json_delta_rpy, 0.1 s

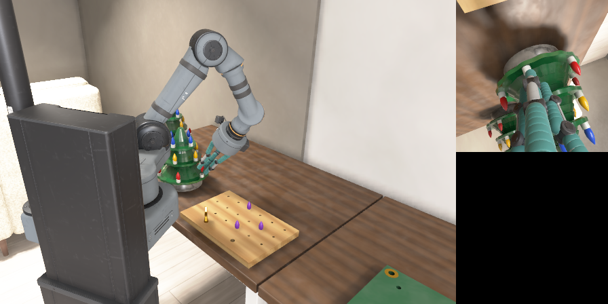R 443 -28 93, 13 59 -80, -99 1 -15, 18. Base. Camera -592 -503 664, 85 32 -41, 36 -93 1

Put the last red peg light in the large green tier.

{"arm": {"position": {"x": -0.1, "y": -0.1, "z": -2.0}, "grip": 0.11}}
